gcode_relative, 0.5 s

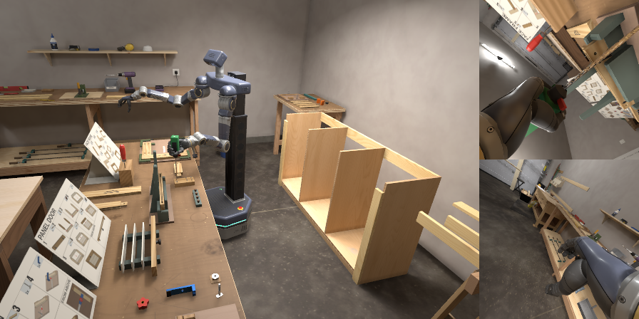R 627 -602 234, 31 -22 -93, 64 -68 37, 76, tips 15 1 125, 21 92 125, 4 92 126, -13 93 122, -27 91 108. L 577 484 234, 55 83 3, -83 55 7, 0, tips 17 -36 119, 20 -50 123, 5 -43 120, -12 -48 119, -29 -59 109. Base. Camera 1050 1987 924, -47 -77 -42, -86 51 3

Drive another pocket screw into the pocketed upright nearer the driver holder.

T1 G91 G1 X0.0 Y0.0 Z0.0 A0.0 B0.0 C0.0 S76.4
T2 G91 G1 X3.1 Y5.2 Z-5.6 A0.2 B-0.1 C0.5 S0.0
T2 M100 (thumb) -1.3 0.2 0.1
T2 M100 (index) -0.1 1.0 -0.7
T2 M100 (little) -0.9 -1.2 0.9
